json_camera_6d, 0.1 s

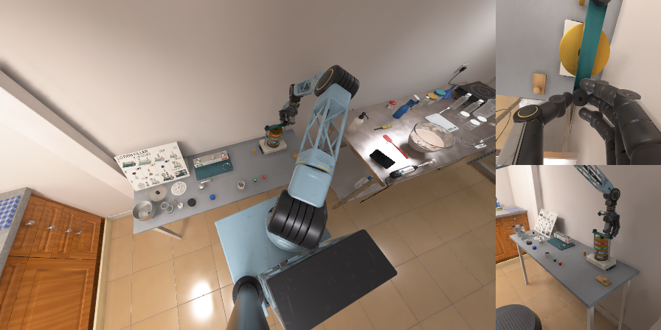R 303 -338 1287, -3 47 88, -44 -80 41, 25, tips 0 -21 174, 30 11 174, 0 27 179, -30 12 175. Camera 1202, 0 -52 -85
{"arm": {"position": [0.303, -0.338, 1.287], "rotation": [-0.899, 0.372, -0.229, -0.436, -0.799, 0.414], "gripper": 0.025, "thumb": [0.000, -0.021, 0.174], "index": [0.030, 0.011, 0.174], "middle": [0.000, 0.027, 0.179], "ring": [-0.030, 0.012, 0.175]}}

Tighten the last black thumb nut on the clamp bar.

{"arm": {"position": [0.302, -0.340, 1.287], "rotation": [-0.971, 0.204, -0.126, -0.240, -0.860, 0.451], "gripper": 0.010, "thumb": [0.000, -0.004, 0.168], "index": [0.030, 0.010, 0.174], "middle": [0.000, 0.006, 0.172], "ring": [-0.030, 0.011, 0.175]}}
